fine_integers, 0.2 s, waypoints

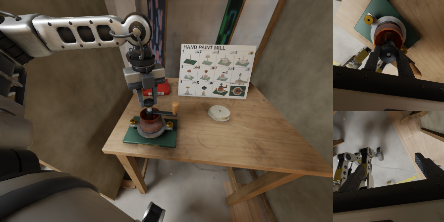R 269 -380 155, 0 0 -100, 0 -100 0, 110. L 374 226 170, 0 0 -100, 74 -67 0, 36. Base. Head 25 42. Camera 115 35 412, 67 31 -67, 42 -91 0
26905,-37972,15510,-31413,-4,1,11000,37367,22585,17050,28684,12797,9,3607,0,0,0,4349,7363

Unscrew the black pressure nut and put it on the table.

26932,-37973,15517,-31416,-1,0,11000,37457,22627,17040,24563,19576,11,2413,-2,0,-1,4339,7359
